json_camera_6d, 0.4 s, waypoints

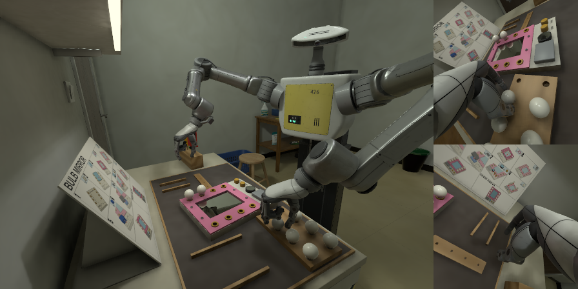R -141 53 891, 4 96 29, -90 16 -40, 25, tips 14 22 134, 16 79 135, 7 47 80, -11 43 71. L 171 218 553, 4 96 29, 94 6 -33, 24, tips 14 -23 134, 16 -80 136, 7 -47 80, -11 -43 72. Base. Camera 426, -5 -95 -29
{"right": {"position": [-0.141, 0.053, 0.891], "rotation": [0.426, 0.247, -0.870, -0.904, 0.162, -0.396], "gripper": 0.025, "thumb": [0.014, 0.022, 0.134], "index": [0.016, 0.079, 0.135], "middle": [0.007, 0.047, 0.080], "ring": [-0.011, 0.043, 0.071]}, "left": {"position": [0.171, 0.218, 0.553], "rotation": [0.333, -0.289, 0.898, 0.942, 0.057, -0.331], "gripper": 0.024, "thumb": [0.014, -0.023, 0.134], "index": [0.016, -0.080, 0.136], "middle": [0.007, -0.047, 0.080], "ring": [-0.011, -0.043, 0.072]}, "base": [0.000, 0.000, 0.000]}

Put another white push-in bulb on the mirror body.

{"right": {"position": [-0.141, 0.053, 0.891], "rotation": [0.426, 0.247, -0.870, -0.904, 0.163, -0.396], "gripper": 0.025, "thumb": [0.014, 0.021, 0.134], "index": [0.016, 0.079, 0.135], "middle": [0.007, 0.047, 0.079], "ring": [-0.011, 0.043, 0.071]}, "left": {"position": [0.171, 0.217, 0.554], "rotation": [0.333, -0.289, 0.897, 0.942, 0.058, -0.331], "gripper": 0.016, "thumb": [0.015, -0.028, 0.134], "index": [0.016, -0.073, 0.136], "middle": [0.007, -0.046, 0.080], "ring": [-0.011, -0.043, 0.072]}, "base": [0.000, 0.000, 0.000]}
